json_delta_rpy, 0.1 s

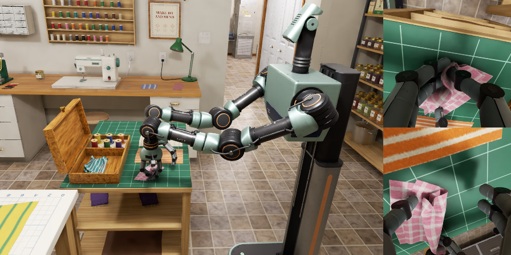R 594 -52 889, -18 26 -95, -95 22 24, 81, tips 0 -48 146, 12 50 147, -12 50 147. L 638 48 887, 0 -12 -99, 99 11 -1, 0, tips 0 7 146, 12 -4 148, -12 -4 146. Base. Camera 570 1143 1582, -8 -92 -40, -100 7 3

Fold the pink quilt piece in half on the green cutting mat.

{"right": {"position": {"x": 2.4, "y": -1.2, "z": -0.1}, "grip": 0.69}}
